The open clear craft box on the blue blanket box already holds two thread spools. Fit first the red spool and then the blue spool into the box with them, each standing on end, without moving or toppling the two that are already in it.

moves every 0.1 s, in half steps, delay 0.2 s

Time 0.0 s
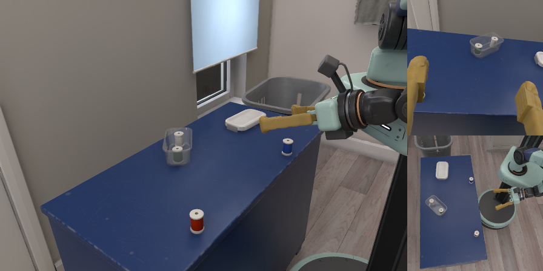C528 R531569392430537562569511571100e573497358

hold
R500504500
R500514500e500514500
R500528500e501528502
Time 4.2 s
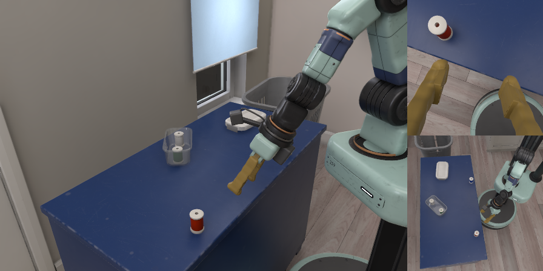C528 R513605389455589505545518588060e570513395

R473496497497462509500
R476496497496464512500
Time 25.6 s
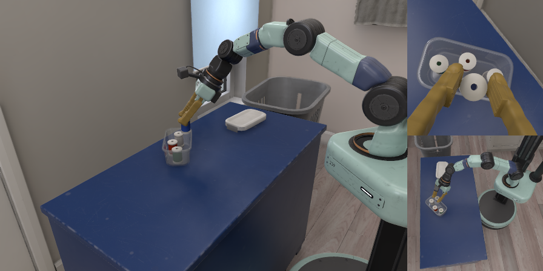C528 R480601462442581501499498600029e552538431

R493522497
R497522499
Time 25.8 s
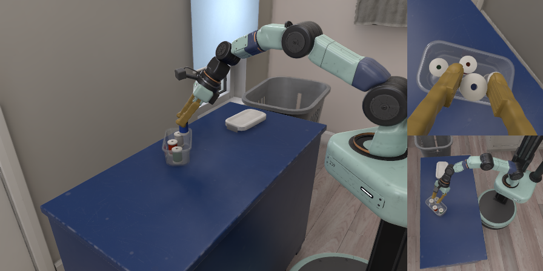C528 R478602462442581501498498600029e550540431

R500522500
R500524500
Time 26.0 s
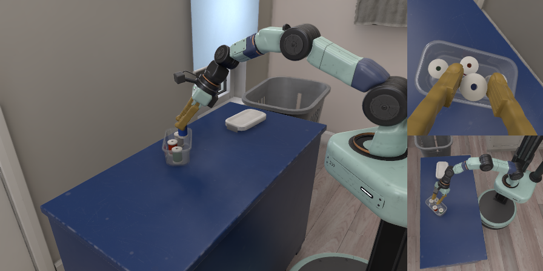C528 R477605462442581500498498600029e550542431

R500524500
R500528500
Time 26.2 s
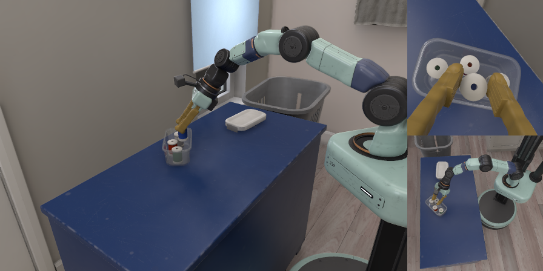C528 R477607462442581500498498600029e549542431

R500530500
R500530500
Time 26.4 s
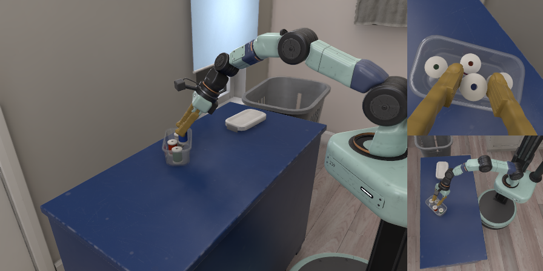C528 R477610462442581501498498600029e549544432

R498528501
R500524500
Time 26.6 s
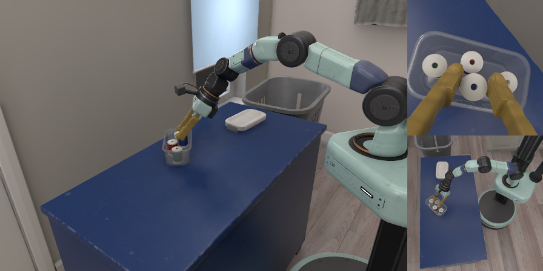C528 R477613462442581500498498600029e548545432

R500518500
R500512500
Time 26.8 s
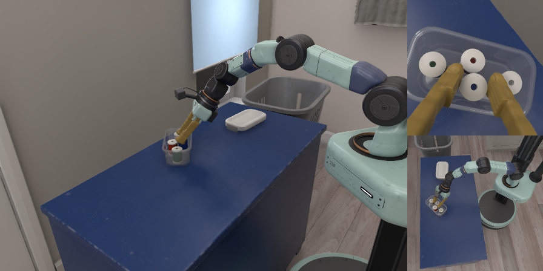C528 R477616462442581500498498600029e548547432

R500508500
hold
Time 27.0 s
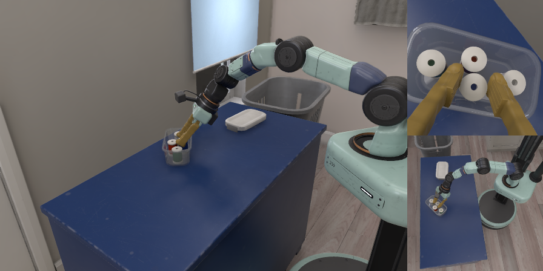C528 R477617462442581500498498600029e548548433

hold
hold
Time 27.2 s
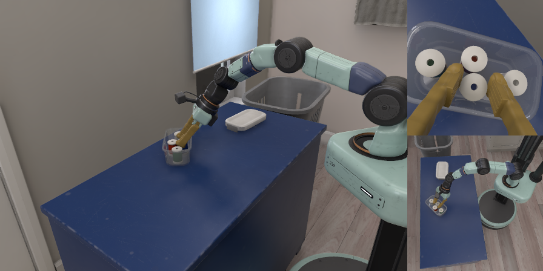C528 R477618462442581501499498600029e548548433

R500502500500500500503
hold
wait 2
